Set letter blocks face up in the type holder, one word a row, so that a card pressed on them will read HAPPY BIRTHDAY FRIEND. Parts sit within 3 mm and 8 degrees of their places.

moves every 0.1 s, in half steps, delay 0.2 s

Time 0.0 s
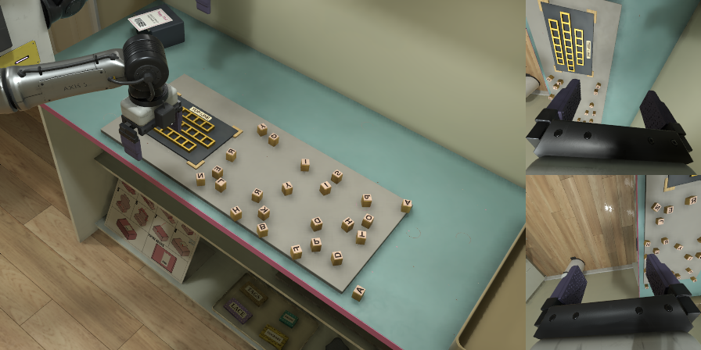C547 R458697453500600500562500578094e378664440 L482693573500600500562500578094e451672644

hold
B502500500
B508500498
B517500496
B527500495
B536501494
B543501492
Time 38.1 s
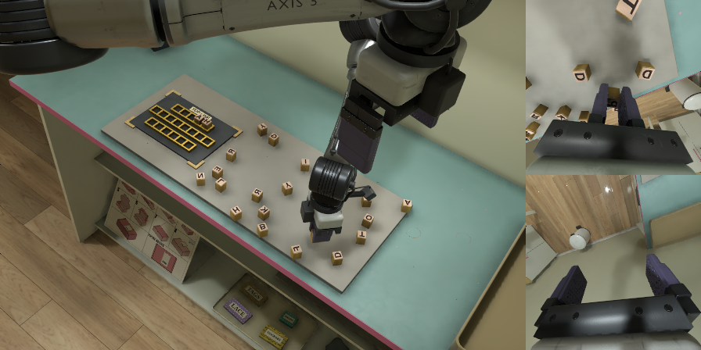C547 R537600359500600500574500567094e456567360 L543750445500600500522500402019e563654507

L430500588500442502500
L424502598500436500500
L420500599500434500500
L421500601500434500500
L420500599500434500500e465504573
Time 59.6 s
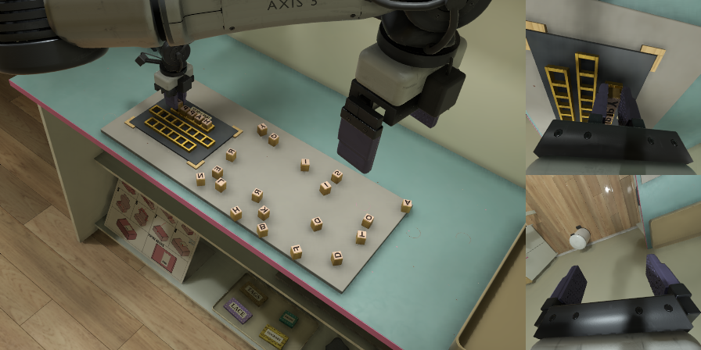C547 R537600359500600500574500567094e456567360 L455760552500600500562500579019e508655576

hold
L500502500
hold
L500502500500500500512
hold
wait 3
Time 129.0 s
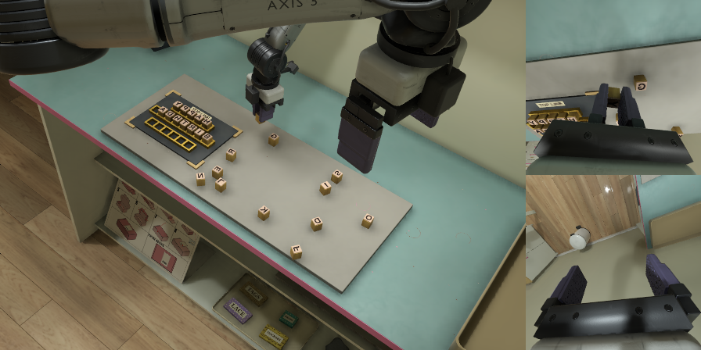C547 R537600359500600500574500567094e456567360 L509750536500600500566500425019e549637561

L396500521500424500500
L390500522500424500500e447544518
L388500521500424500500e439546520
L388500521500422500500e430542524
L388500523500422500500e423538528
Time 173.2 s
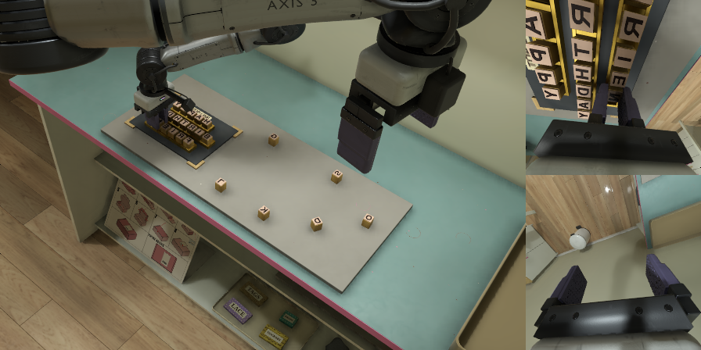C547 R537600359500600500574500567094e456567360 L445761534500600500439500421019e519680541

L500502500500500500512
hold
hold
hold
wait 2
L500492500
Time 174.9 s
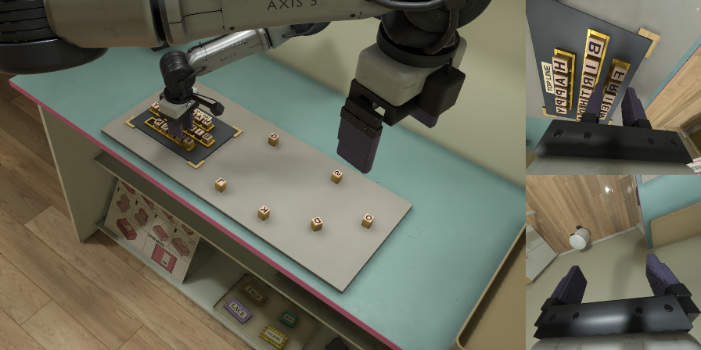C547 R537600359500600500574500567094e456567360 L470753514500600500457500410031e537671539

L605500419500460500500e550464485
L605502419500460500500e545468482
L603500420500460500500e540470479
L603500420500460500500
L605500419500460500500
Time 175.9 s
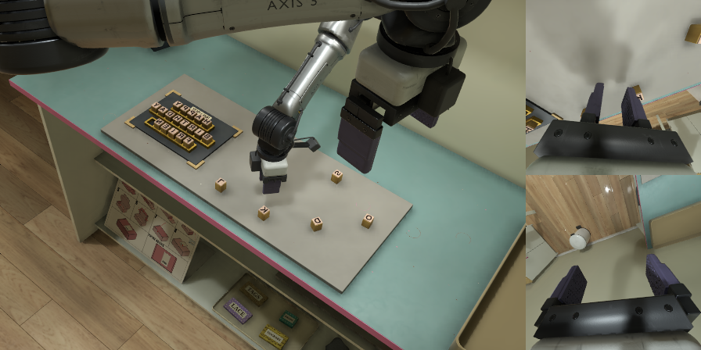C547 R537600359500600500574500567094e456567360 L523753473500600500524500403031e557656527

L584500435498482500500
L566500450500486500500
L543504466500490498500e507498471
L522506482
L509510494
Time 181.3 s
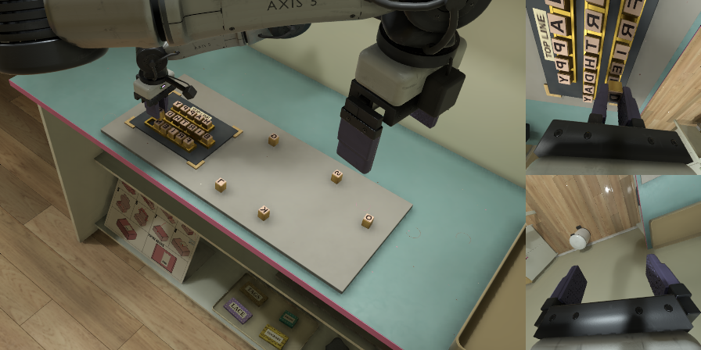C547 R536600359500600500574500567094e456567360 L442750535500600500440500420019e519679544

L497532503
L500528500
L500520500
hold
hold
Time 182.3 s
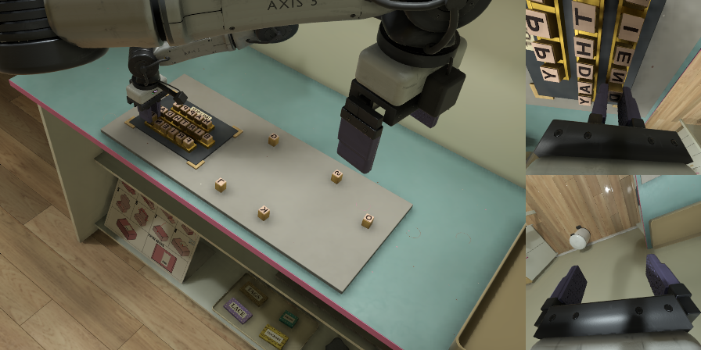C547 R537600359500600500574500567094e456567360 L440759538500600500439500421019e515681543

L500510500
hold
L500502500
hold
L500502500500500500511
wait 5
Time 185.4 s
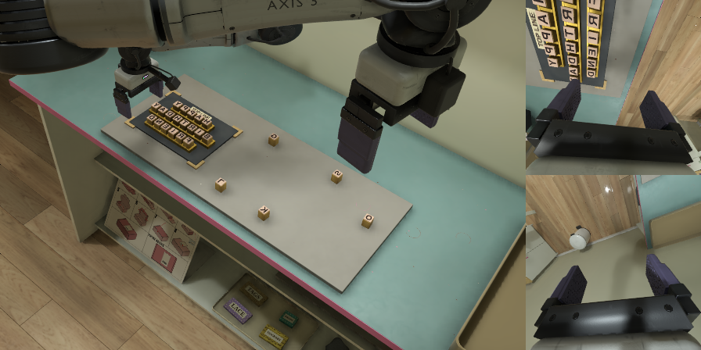C547 R537600359500600500574500567094e456567360 L438735523500600500439500421094e517681542

done
